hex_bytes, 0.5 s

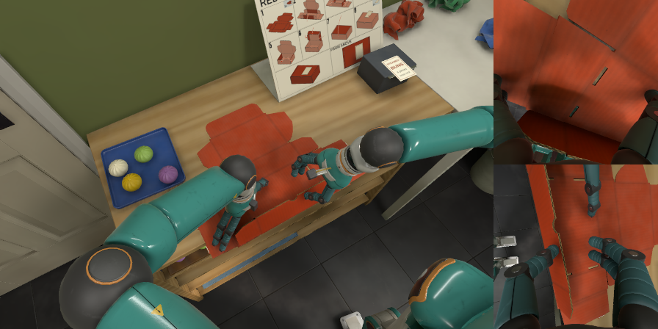R 108 661 308, -47 87 13, -34 -31 89, 44, tips 0 -34 146, 12 27 146, -12 27 146. L -45 734 253, -1 100 -1, 58 1 81, 126, tips 0 102 125, 12 -102 129, -12 -102 128. Base. Camera 1531, -4 88 48, 100 5 0

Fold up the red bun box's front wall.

7B978A7868218B584DB878008257FA800811806800811806800800800800800800000800800800800800800800800800800800800
